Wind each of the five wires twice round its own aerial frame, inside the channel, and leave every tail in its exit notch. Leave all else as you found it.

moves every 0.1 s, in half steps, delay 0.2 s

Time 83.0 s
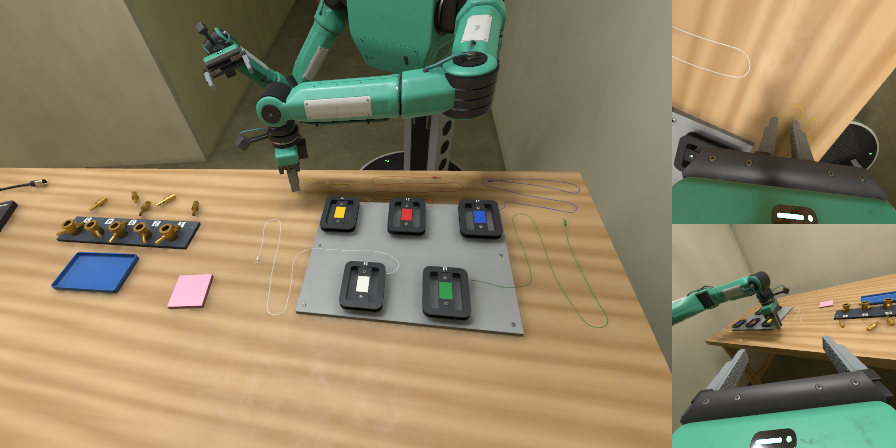C547 R408599492534516407406514467110e434659586 L453638407497600498487502599019e548579400

L503512501500500500500
hold
hold
hold
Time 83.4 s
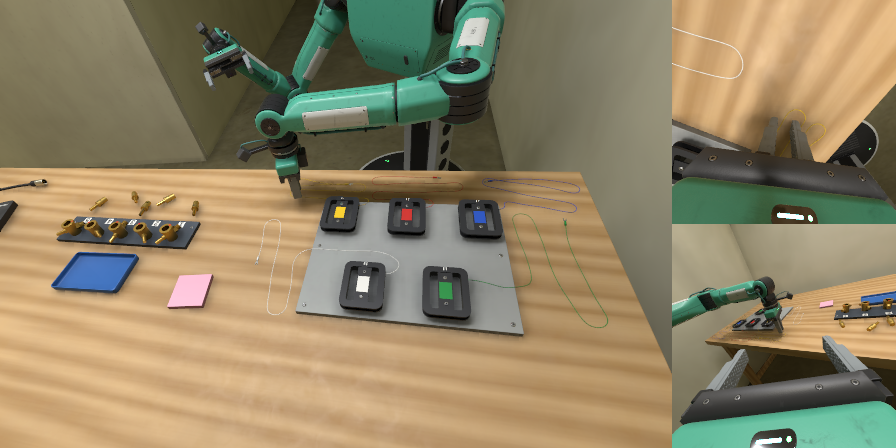C547 R408599492535516407406514467110e434659586 L453643407500600500488500599019e546582401

L501500502
L501504502
L503508501
L502508499
L502508499
L501508502
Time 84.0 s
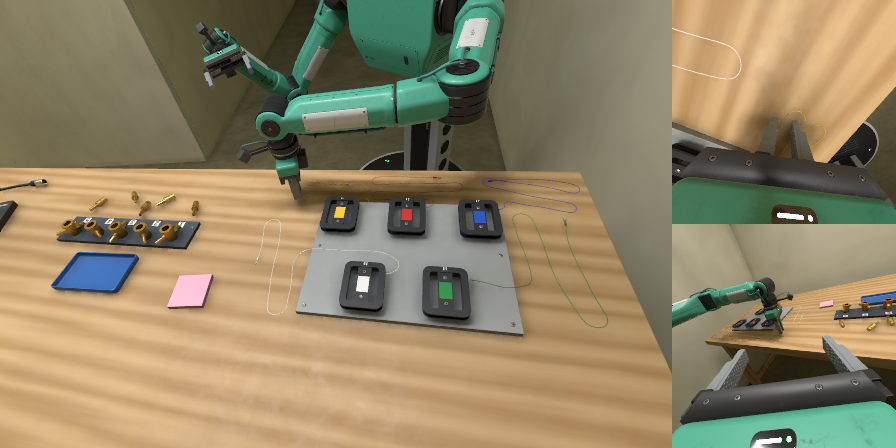C547 R408599492535516407406514467110e434659586 L453644407500600500488500599019e546583401

L501508502
L503508501
L503498501
hold
